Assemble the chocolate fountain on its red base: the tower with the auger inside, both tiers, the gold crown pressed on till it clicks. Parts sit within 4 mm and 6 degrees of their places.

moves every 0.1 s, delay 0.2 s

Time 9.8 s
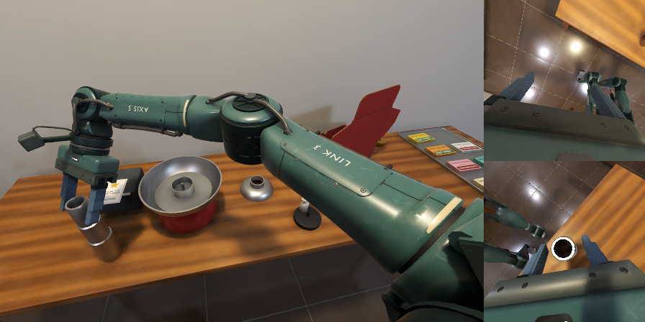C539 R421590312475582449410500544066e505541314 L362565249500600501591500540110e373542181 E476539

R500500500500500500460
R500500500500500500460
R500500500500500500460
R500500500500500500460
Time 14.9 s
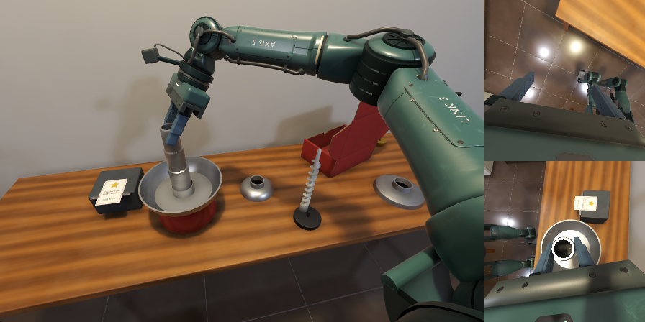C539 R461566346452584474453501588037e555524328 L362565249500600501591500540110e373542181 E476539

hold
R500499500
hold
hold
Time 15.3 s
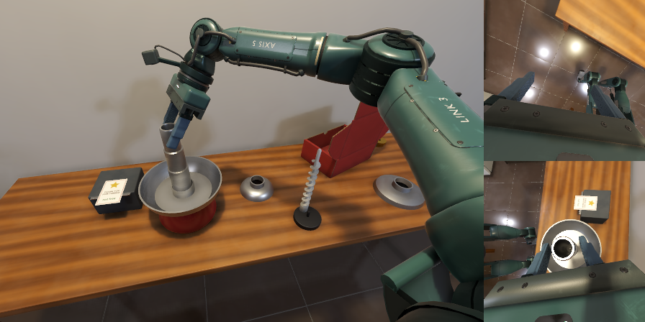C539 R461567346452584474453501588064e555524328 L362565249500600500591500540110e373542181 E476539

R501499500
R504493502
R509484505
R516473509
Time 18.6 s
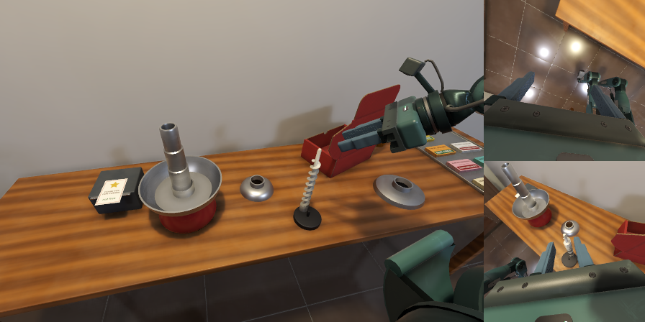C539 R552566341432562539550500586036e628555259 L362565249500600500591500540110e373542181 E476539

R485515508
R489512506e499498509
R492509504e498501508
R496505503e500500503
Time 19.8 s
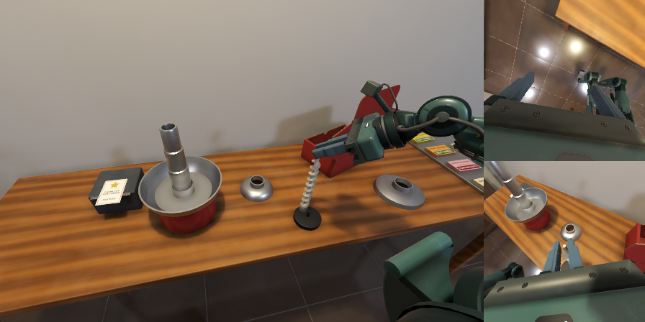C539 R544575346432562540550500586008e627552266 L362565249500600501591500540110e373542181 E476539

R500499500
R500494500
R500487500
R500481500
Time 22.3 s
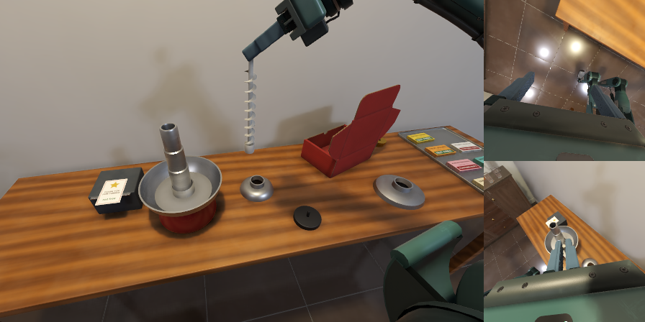C539 R499520348425563522528500596007e601519307 L362565249500600501592500540110e373542181 E476539

R452472500500493501500
R451476500500492500500
R451482499500491500500
R453488499500491501500e456487510
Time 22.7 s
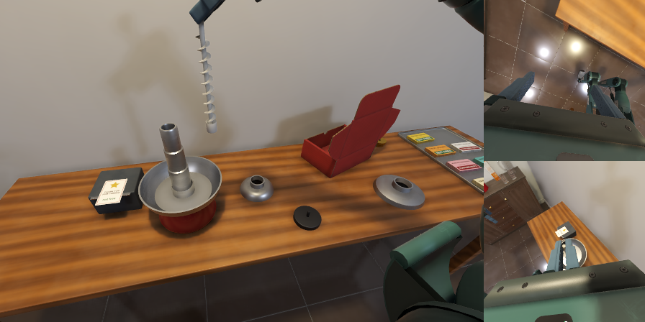C539 R479508348423563513517500598007e582509316 L362565249500600500591500540110e373542181 E476539

R463495500501493501500
R476500500501495501500
R489501500500497500500
R497500500
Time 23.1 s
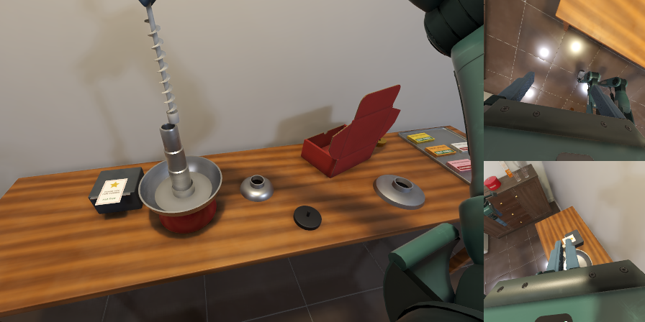C539 R462505348422562505506500600007e567505319 L362565249500600500591500540110e373542181 E476539

hold
hold
hold
R500506501500500501500
R499513501
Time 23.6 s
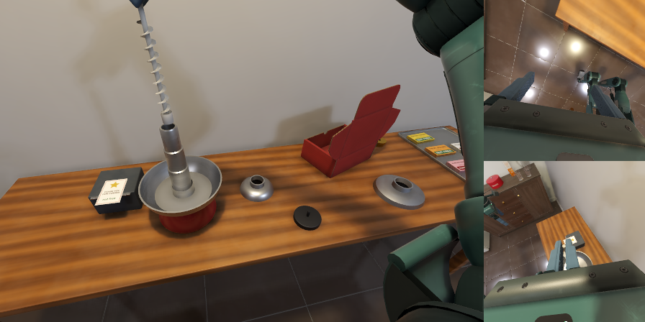C539 R461505348422562504505500600007e566505319 L362565249500600501591500540110e373542181 E476539

R499522501
R499530500
R500540500
R500547500
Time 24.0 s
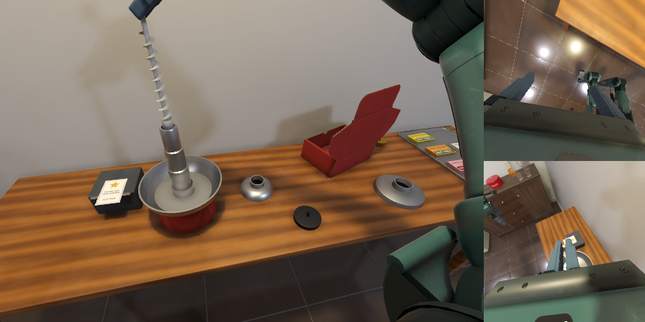C539 R461512348421562504505500600007e569509321 L362565249500600501591500540110e373542181 E476539

R500550500e512518504
R500550500e510517503
R500548500e509518503
R500545501e507517503
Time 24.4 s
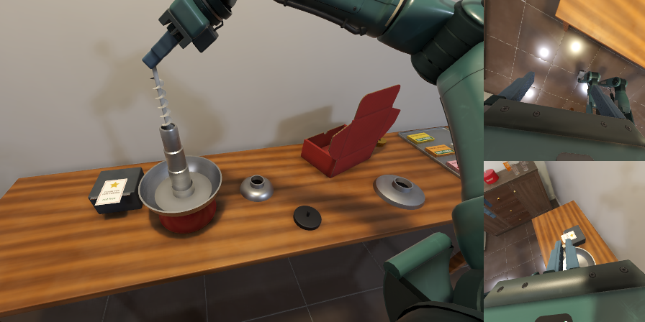C539 R461533348421562504505500600007e574518323 L362565249500600501591500540110e373542181 E476539

R500537500
R500528500
R500520500
R500515500
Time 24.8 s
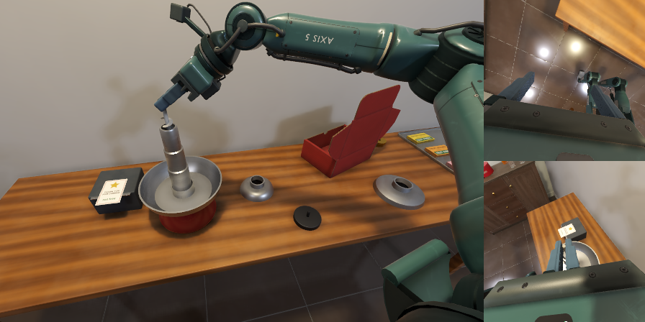C539 R461551348421562504505500600007e576524324 L362565249500600501591500540110e373542181 E476539

R500508500
hold
hold
R500501500500500500530
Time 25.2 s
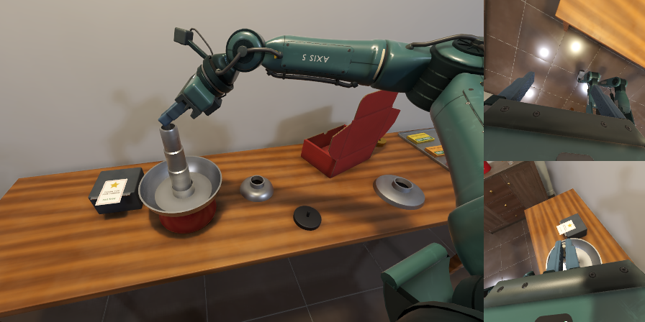C539 R461556348421561504505500600007e576526324 L362565249500600501592500540110e373542181 E476539

hold
R500500500
hold
hold
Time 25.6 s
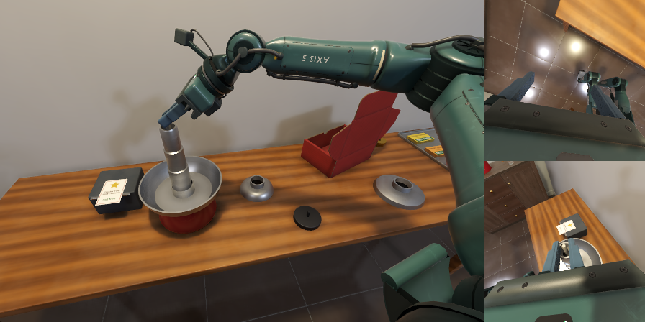C539 R461556348421561504505500600026e576526324 L362565249500600500591500540110e373542181 E476539

hold
R501499500
R507494500
R516489500500500500540
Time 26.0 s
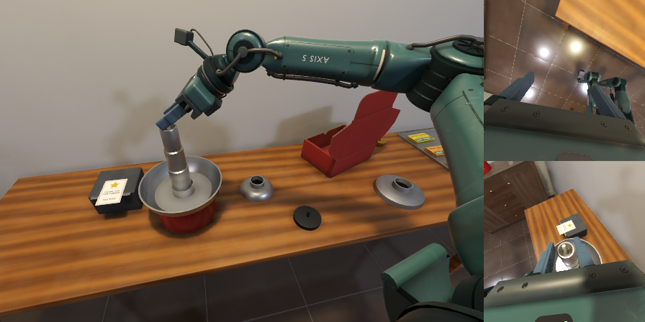C539 R461556348421562504505500600037e576526324 L362565249500600501591500540110e373542181 E476539

R529485500500502500540
R540485501500505500540
R548495504500510500534
R552508506500514499500
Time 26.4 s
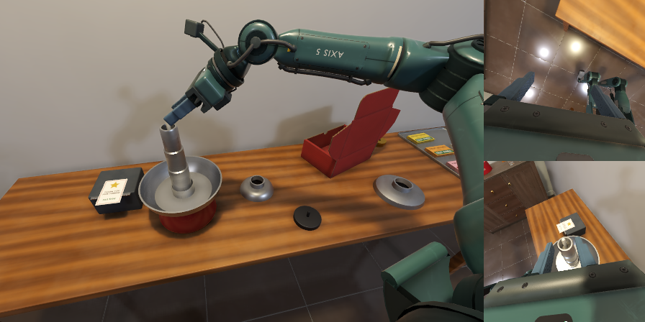C539 R470551348421561506508500600050e586525320 L362565249500600501592500540110e373542181 E476539

R553514507500516499500e542508471
R552515507500517500500
R552516506500517500500
R553517506500517499500
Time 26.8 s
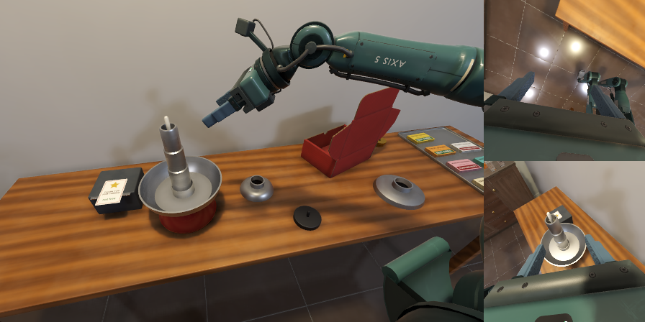C539 R493554350425562522528500596080e605530307 L362565249500600500592500540110e373542181 E476539

R553517505500517499500
R552518505499516499500
R552518505499516500500
R553519504500517500500
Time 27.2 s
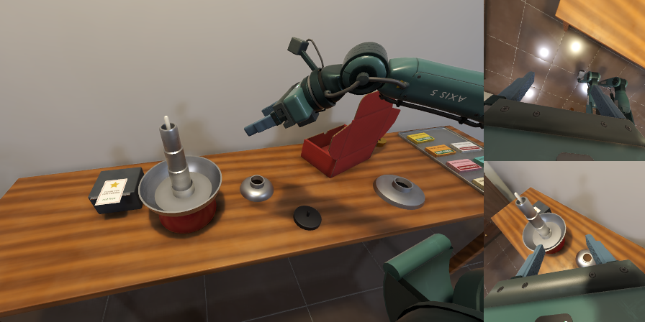C539 R515561352433562541552500585080e618539292 L362565249500600501591500540110e373542181 E476539

R553519503500517499500
R552520503499516499500e512519461
R552520503499516500500e510520459
R553521502500517500500
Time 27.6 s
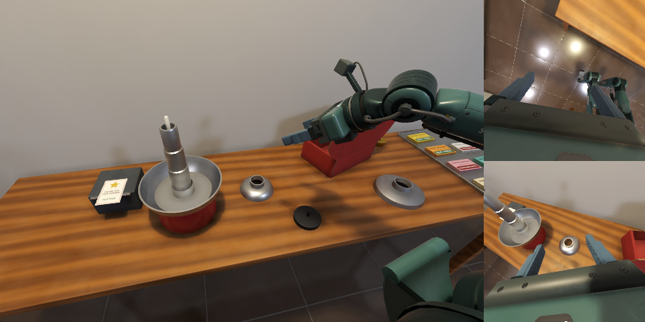C539 R538569353445563556571500570080e626547273 L362565249500600501591500540110e373542181 E476539

R553522501500517499500
R552523501499516499500
R552522501499516500500e500510468
R552522501500517500500e499511469
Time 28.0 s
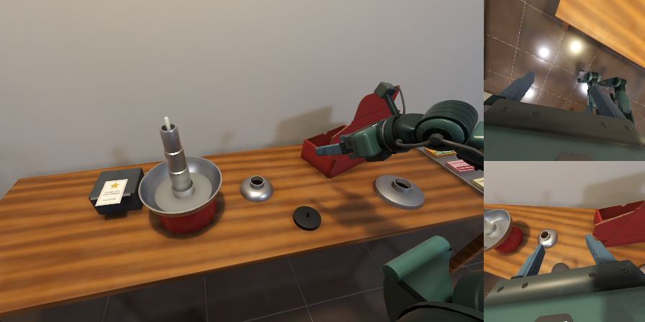C539 R561579354461563567586500550080e628553256 L362566249500600501592500540110e373542181 E476539

R552522500500517500500e497509474
R552523499499516499500e497507477
R552524499499516499500e496508481
R551524499500517500500
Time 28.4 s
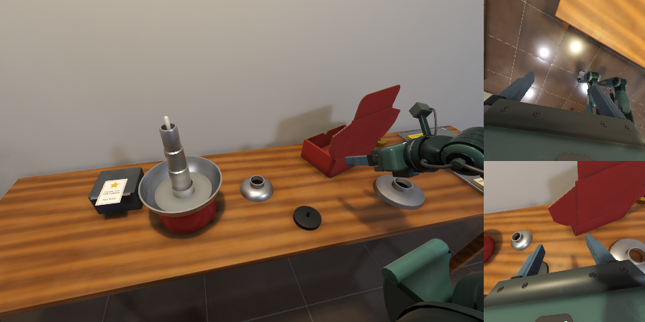C539 R583588354478563574596501528080e627557244 L362565249500600501592500540110e373542181 E476539

R551524498500517500500
R551524497500516500500
R549523497500516500500e495512491
R545521497500515500500e495514495
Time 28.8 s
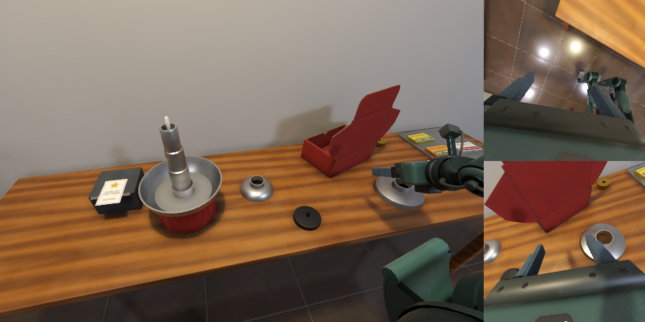C539 R606599353497564577600501503080e625560238 L362565249500600501591500540110e373542181 E476539

R534516498499511500500e496512498
R523511498499507500500e498506499
R511505499500504499500
hold
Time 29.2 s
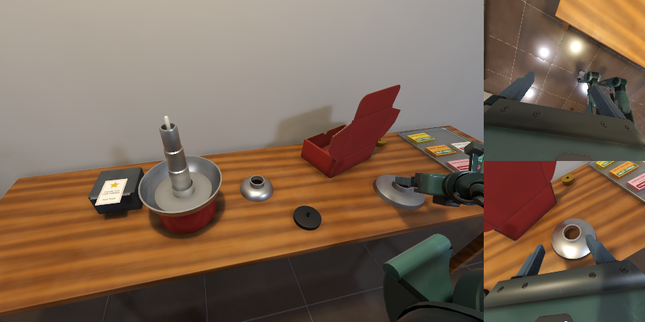C539 R623607352511564576599501485080e624565236 L362565249500600501591500540110e373542181 E476539

R500500500500500500500
R500500500
hold
hold
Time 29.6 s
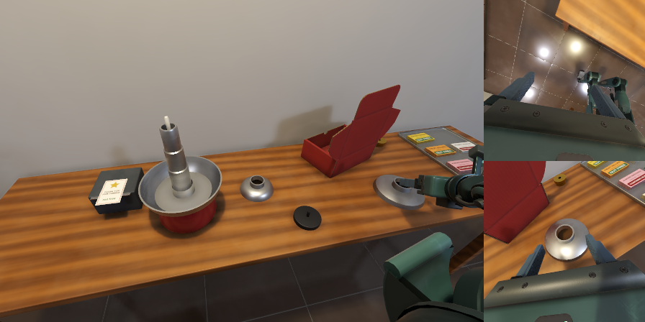C539 R625608352513564575598500482080e624565236 L362565249500600500591500540110e373542181 E476539

hold
R500505507
R501512514
R502518522
R503520525
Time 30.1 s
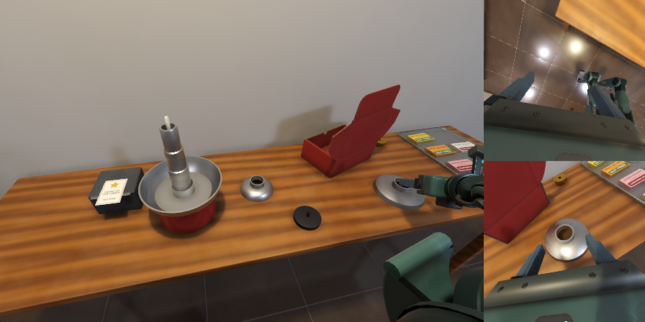C539 R624610354513564575598500482080e624566239 L362565249500600501591500540110e373542181 E476539

R503519522
R502516517
R502512513
R502509510
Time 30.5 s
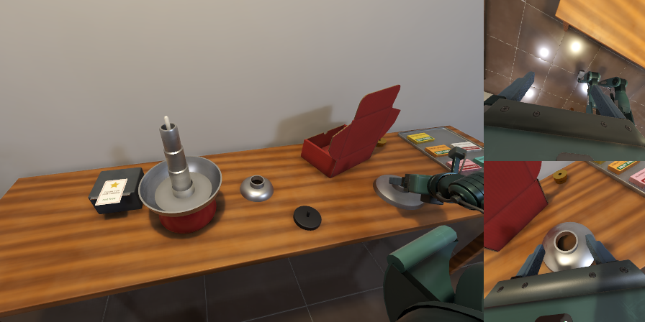C539 R626618363513564575598500482080e625567250 L362565249500600501592500540110e373542181 E476539

R501505505
hold
hold
R500500500500500500460
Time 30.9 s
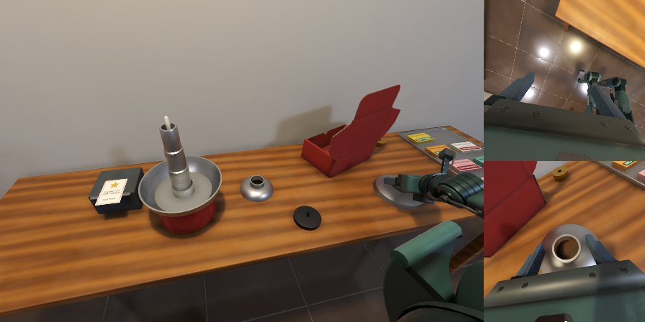C539 R626621367513564575598500482080e624567253 L362565249500600501591500540110e373542181 E476539

R500500500500500500460
R500500500500500500460
R500500500500500500460
R500500500500500500460
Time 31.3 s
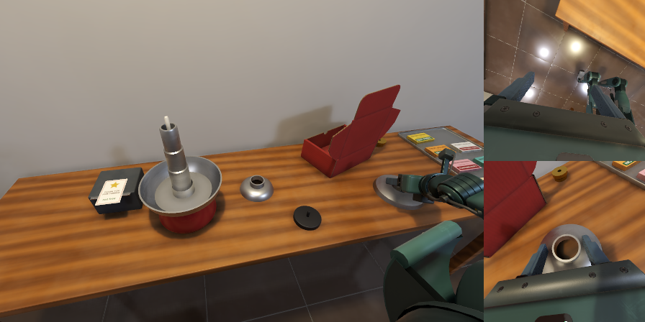C539 R626621367513564575598500482058e625567253 L362565249500600501591500540110e373542181 E476539

R500500500500500500460
R500499500500500500490
R499494500500500500490
R499488500500500500490
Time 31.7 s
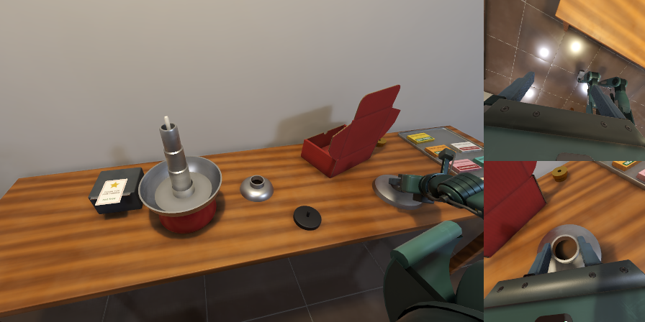C539 R626621367513564575598500482050e624567253 L362565249500600501591500540110e373542181 E476539

R500481500
R500477500
R500480500
R499485500e500499498
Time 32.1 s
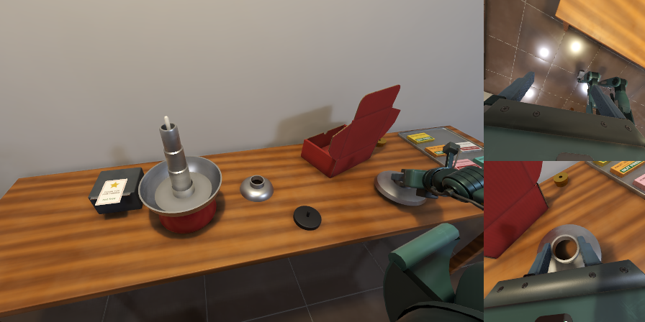C539 R626614367513564575598500482050e625565252 L362565249500600501591500540110e373542181 E476539

R500492500
hold
hold
R495493497500498500500
